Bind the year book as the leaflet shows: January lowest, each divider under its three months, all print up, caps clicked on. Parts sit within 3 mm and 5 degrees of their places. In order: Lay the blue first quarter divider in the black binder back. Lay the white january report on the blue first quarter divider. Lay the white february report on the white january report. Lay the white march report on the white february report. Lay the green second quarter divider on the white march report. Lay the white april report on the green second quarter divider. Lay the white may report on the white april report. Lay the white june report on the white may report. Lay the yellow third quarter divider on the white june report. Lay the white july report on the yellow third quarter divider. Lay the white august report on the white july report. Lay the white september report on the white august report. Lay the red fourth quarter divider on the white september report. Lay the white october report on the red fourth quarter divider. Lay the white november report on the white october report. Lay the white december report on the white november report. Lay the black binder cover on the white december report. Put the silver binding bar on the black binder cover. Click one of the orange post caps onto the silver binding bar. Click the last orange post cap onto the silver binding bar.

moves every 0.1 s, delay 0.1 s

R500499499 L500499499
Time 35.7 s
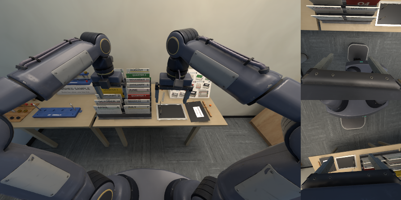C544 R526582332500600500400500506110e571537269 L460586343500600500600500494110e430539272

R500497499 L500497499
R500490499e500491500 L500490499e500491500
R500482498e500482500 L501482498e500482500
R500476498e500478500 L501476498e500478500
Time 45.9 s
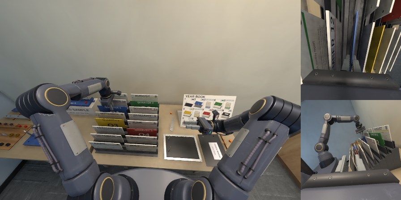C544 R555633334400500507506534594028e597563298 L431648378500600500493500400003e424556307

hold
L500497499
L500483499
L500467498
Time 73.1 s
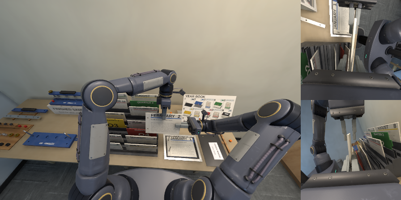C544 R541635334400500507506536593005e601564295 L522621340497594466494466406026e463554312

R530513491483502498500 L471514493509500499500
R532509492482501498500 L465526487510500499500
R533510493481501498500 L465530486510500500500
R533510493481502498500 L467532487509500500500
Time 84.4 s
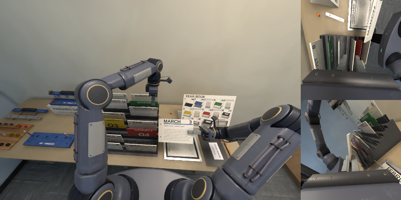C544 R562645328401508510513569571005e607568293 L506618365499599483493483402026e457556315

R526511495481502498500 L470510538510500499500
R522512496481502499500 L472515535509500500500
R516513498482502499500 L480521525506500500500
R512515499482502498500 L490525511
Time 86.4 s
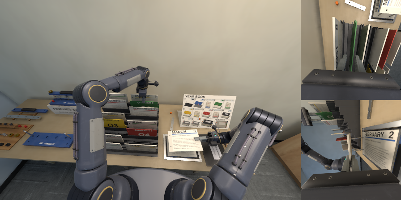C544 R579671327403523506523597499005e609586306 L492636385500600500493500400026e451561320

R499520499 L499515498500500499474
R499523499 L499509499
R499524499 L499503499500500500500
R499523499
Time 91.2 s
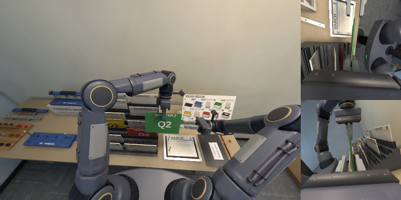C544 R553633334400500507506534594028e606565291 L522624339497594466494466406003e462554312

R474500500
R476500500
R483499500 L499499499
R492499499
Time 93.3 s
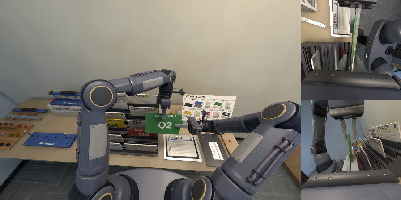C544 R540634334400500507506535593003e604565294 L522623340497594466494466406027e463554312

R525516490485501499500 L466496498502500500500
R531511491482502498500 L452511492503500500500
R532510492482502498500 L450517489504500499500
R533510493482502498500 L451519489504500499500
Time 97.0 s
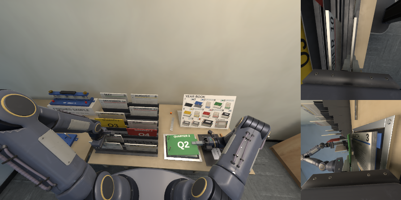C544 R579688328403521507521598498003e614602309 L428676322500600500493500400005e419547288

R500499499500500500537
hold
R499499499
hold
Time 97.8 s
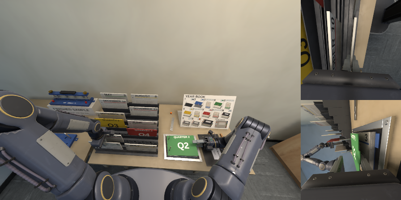C544 R580688327402521506521598498051e615603308 L428675322500600500493500400005e420546285

R524487499509499501500 L500447505490500501500
R506480502514498501500 L500445507487500500500
R489475503517498501500 L501445508486500500500
R482472503518498502500 L508449508486500500500
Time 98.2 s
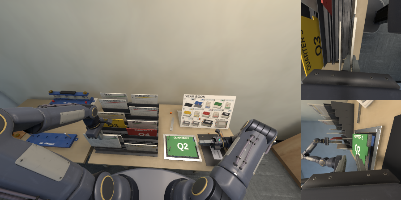C544 R591683328402520508520597511029e618602304 L427651325499599488493488401005e422541273

R482472503519498502500 L517453509487500501500
R482473503519498502500 L532468509491500501500
R481472503519498502500 L546482508495500500500
R482472502519498502500 L554491507497500500500
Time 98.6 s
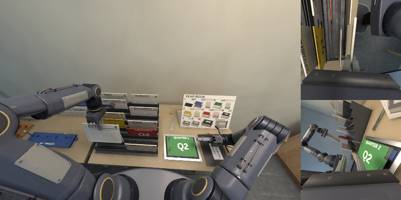C544 R584673329402516509518592535029e617592301 L433633328498596472494472404005e424541276

R483472502519498502500 L555494506
R482472502519498502500 L555495507
R482472502518498502500 L554495506
R482473502518498502500 L552495506
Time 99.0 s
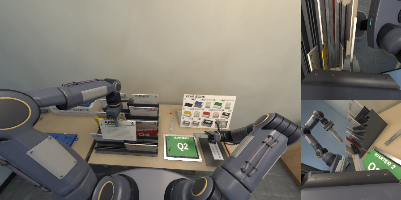C544 R576661331401510510514578561029e615583297 L456629331497595468494468406005e428543286

R482473503519498502500 L554495506499500499500
R482473503519498502500 L554496507
R481472502519498503500 L555495507
R480471501518498502500 L554495506500500500500
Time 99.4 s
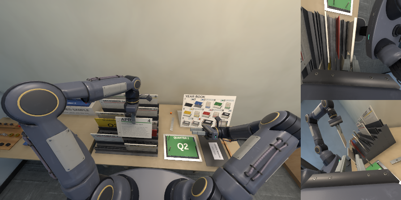C544 R568648332401505509510556582029e613576294 L483627335498594467494467406005e437545297

R479471502516498502500 L552495506
R477472502511498501500 L553495506
R478478501505499501500 L552495506499500499500
R486486499 L545496505
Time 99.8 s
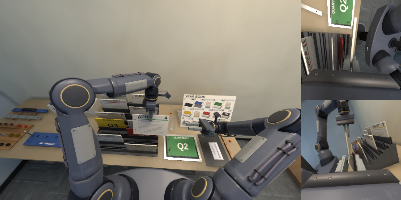C544 R558636334400500507506536593029e610568290 L507625337497594467494467406005e451550307

R495495499 L534497504
L519497501
hold
L498499499
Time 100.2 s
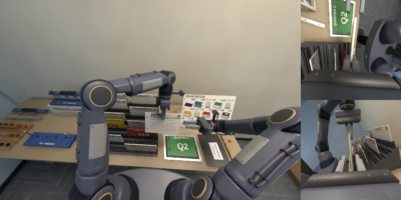C544 R555633334400500507506534594029e608566289 L522624339498594466494466406005e462554312

hold
R498500499
R489499499
R479499499
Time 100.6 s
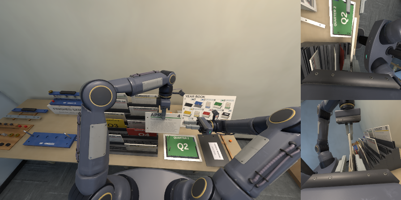C544 R555633334400500507506535594029e608566290 L522624339498594466494466406005e462554312

R475499499
R474499500
R476499500
R479499500
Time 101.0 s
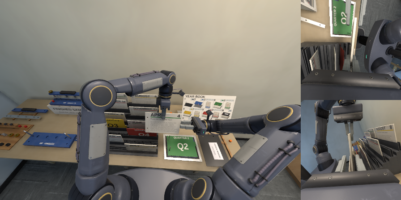C544 R545633334400499506506535594029e606565291 L522624339498594466493466406005e462554312

R487499500
hold
hold
R499499498500501499471
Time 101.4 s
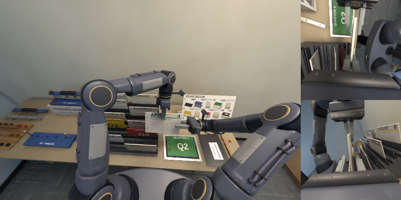C544 R540633335400499506506535594029e605565292 L522624339498594466493466406005e462554312

hold
R499500499
hold
hold
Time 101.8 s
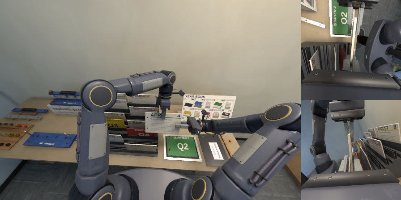C544 R540633334400500507507535594009e605564292 L522624339498594466493466406005e462554312

hold
L499500499500500500521
hold
hold
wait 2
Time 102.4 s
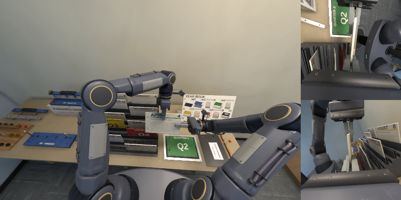C544 R540633334400500508507535594005e605564292 L522624339498594465493465406008e462554312

L499499499
R500500498 L499496500
R504510494497500500500 L498484505
R511521490493500500500 L494473512501500500500
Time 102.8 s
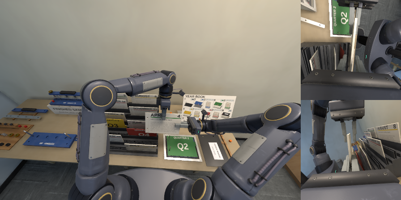C544 R540633334400501507507535594005e605564292 L522623339498594466493466406026e462554312

R521520490488501500500 L479477520503500500500
R529513492484502499500 L463488526504500500500
R532510492482502498500 L453495529505500500500
R533509493481501498500 L452499529505500500500
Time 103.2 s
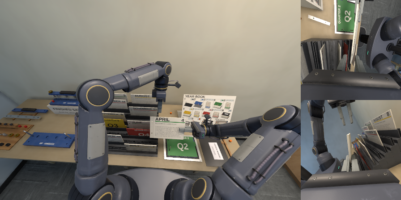C544 R547640331400502508508547588005e607568293 L517615346498595468493468405026e458553312

R534510494481501498500 L453501528505500500500
R533510494482502498500 L453501528505500500500
R530510494482502499500 L453500528506500500500
R529510494481502499500 L452500528506500499500
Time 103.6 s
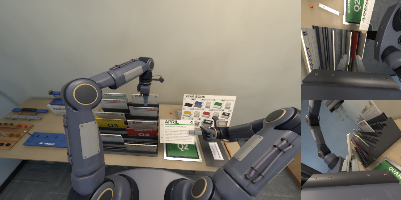C544 R564646328401508509513572568005e610570292 L494615361498597476493476403026e449553311

R525512496481502498500 L453500528505500500500
R519513497482502498500 L453500528505500500500
R514515498482502499500 L453501528506500500500
R509515500482502499500 L453500527506500500500
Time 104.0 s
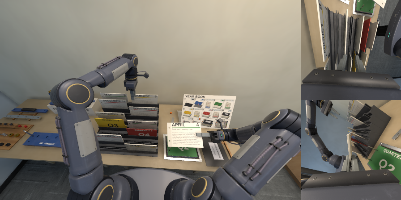C544 R575651326401513509516588544005e611573293 L474615374499599484493484402026e442555312

R505517501481501498500 L452500529506500500500
R502518502482501498500 L454500528505500500500
R500518502482502498500 L453501528505500500500
R500518502483502498500 L453501528506500500500
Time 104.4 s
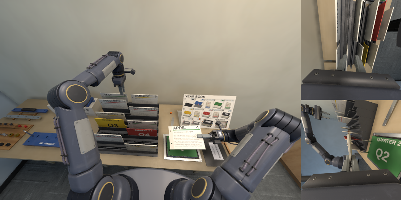C544 R579659327402518507519597518005e612578298 L454616387499600491493491401026e436559315

R500519501488501499500 L455505527506500500500
R500520500494501500500 L460511524505500500500
R500512499 L476520514
L490525504
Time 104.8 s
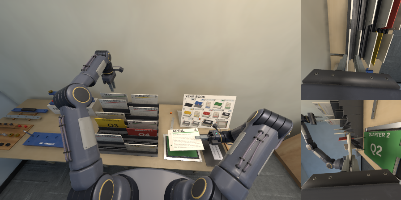C544 R579668328402521506521598499005e612584303 L435618399500600499493499400026e432567321

R499499499500500500500 L499516499
L500505498
hold
hold
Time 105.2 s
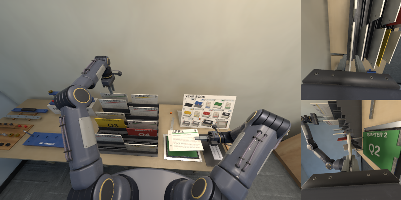C544 R579669328402521506521598498005e612585303 L433625401500600500493500400026e430569322

hold
hold
hold
L500499498
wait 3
R500504498 L500508499
R500510498 L500515499
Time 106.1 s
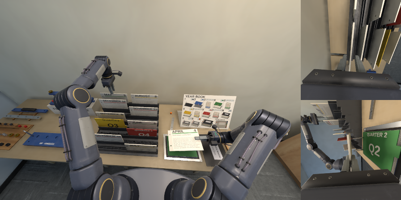C544 R579669328402521506521598499005e612585303 L433625401500600500493500400026e430568322

R500513499 L499518499
R499515499 L499518498
R500522499 L499518498
R500527499 L500515499501500500474
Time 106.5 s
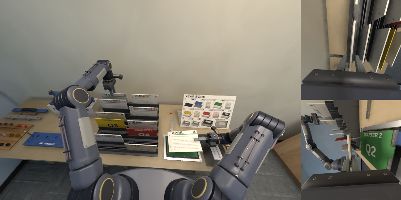C544 R579675327402521506521598499005e613590304 L433633400500600500493500400026e429569322

R499529499 L500508499
R499527499500500500540 L499502499
R500515499500500500540
R500504499500500500540
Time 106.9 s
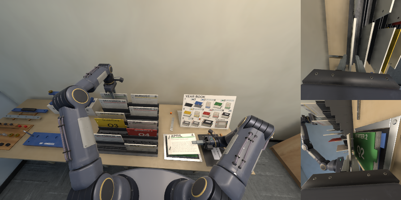C544 R579687327402521506521598499005e615601307 L433637401500600500493500400019e428570322

R499499499500500500540
R499499499500500500540
R500499499500500500534
hold
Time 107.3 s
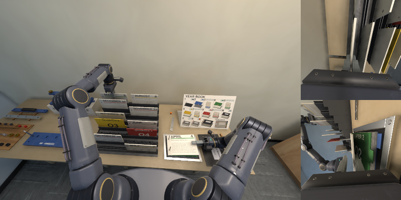C544 R579688327402521506521598498030e615602307 L433637401500600500493500400005e428570322

hold
hold
hold
R502499499 L500496498
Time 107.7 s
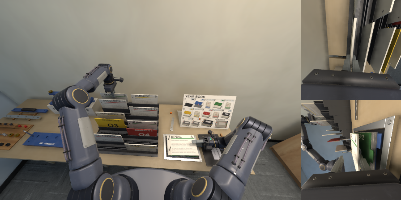C544 R579688327402521506521598498047e615602307 L433637401500600500493500400005e428570322

R515499498 L500482498
R529498497501500500478 L500465498
R530493498505499500500 L500454493504500499500
R523487499509499501500 L499449487508500499500
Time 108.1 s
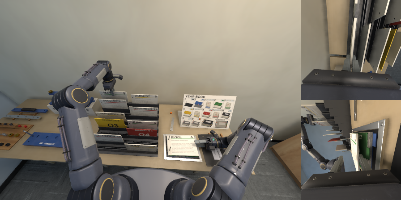C544 R586688327402521506521598499050e617604305 L433630400500600500493500400005e430568321

R505480501514499501500 L498446483510500499500
R489475502517498502500 L499447482511500499500
R482472503519498502500 L503450480511500499500
R482473503518498502500 L509457477509500500500
